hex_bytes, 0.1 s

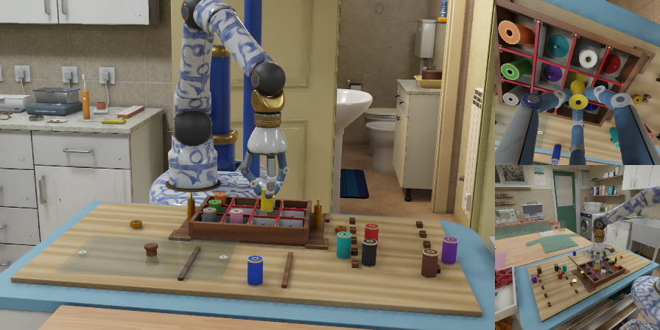R 47 399 1312, 0 100 0, 94 0 -35, 21, tips 0 -18 145, 17 9 146, -16 9 145. Base. Camera 501, 0 25 97, 100 -1 0

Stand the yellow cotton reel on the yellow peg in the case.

7FD7FC8227EE7F8800F39800800800800800800800800800800800800
